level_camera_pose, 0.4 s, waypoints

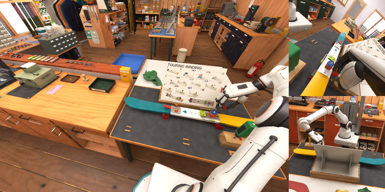R 540 545 447, 2 100 1, -97 1 25, 18, tips 21 46 176, 33 84 178, 9 86 178, -15 61 79, -32 59 72. Base. Camera 700, 0 70 71, 100 0 0
R635636362502600501403501525018t500500500i500500500m500500500r500500500l500500500 B500500500

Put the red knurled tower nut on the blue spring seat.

R620635358500600500403500523003t501513496i499494498m500493497r501499500l501500501 B500501500
